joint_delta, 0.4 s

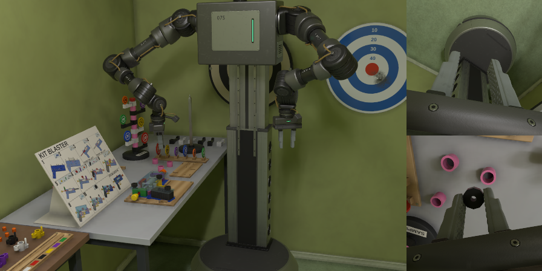R joints 28 58 -79 121 -69 -41 30, 201 -346 124, -14 0 -99, 92 36 -13, 25. L joints 67 34 -124 133 -66 -45 29, 250 250 181, 0 0 -100, 42 -91 0, 37. Torso joints 932. Base. Camera 2123 557 716, -91 -33 -25, -33 94 -3

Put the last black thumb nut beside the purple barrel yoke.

R671404413336469652093490 L501501500501500501500500 B500500500
